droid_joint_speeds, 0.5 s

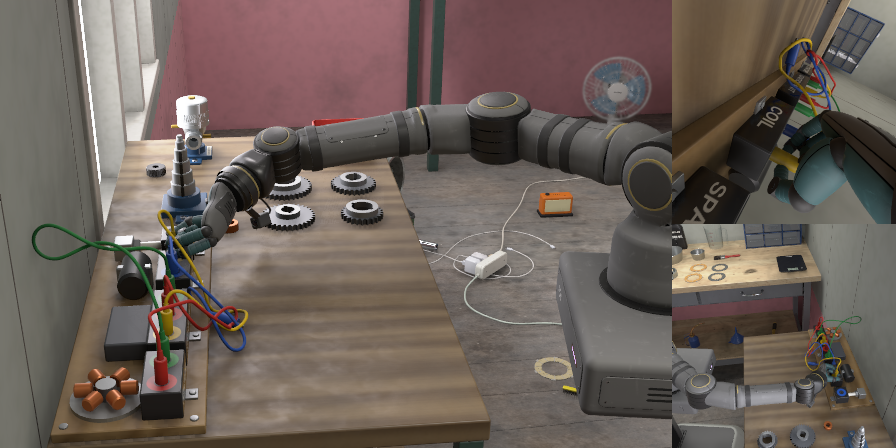R joints 45 90 82 59 -13 42 -155, 707 30 57, 88 26 -39, -27 96 4, 0, tips 12 30 90, 15 47 91, 5 39 52. Torso joints 504. Camera 371 1163 645, 9 -90 -43, -100 -9 0

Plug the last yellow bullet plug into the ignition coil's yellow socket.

[0.04, -0.04, 0.00, 0.08, 0.01, -0.03, 0.03, 1.00, 0.000, 0.000, 0.000, 0.000, 0.000, 0.000, 0.000, 0.000, 0.000, 0.000]
